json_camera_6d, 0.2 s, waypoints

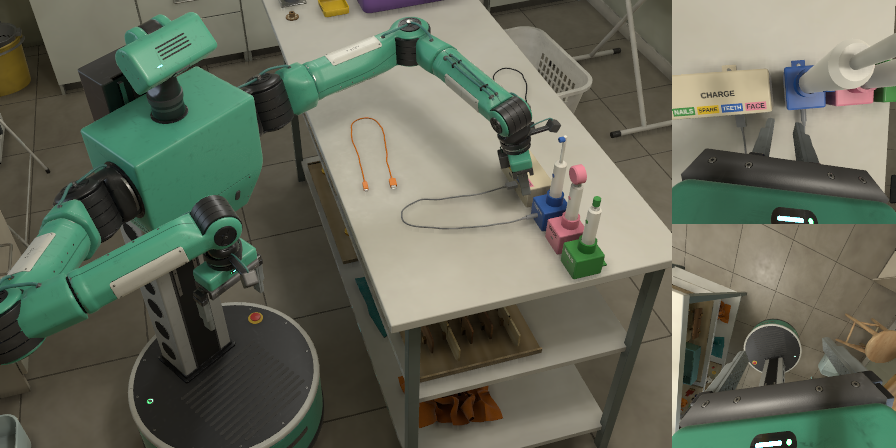R -189 148 1471, 6 73 68, -69 52 -50, 110. L 449 -93 1891, 30 69 65, 0 69 -73, 28. Base. Camera 1345, -6 -73 -68
{"right": {"position": [-0.189, 0.148, 1.471], "rotation": [0.723, 0.442, -0.531, -0.688, 0.525, -0.501], "gripper": 0.110}, "left": {"position": [0.449, -0.093, 1.891], "rotation": [0.953, -0.216, -0.211, -0.005, 0.687, -0.726], "gripper": 0.028}, "base": [0.000, 0.000, 0.000]}

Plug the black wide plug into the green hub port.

{"right": {"position": [-0.188, 0.148, 1.471], "rotation": [0.723, 0.442, -0.531, -0.688, 0.525, -0.501], "gripper": 0.110}, "left": {"position": [0.453, -0.127, 1.912], "rotation": [0.938, -0.107, -0.329, -0.170, 0.685, -0.709], "gripper": 0.028}, "base": [0.000, 0.000, 0.000]}
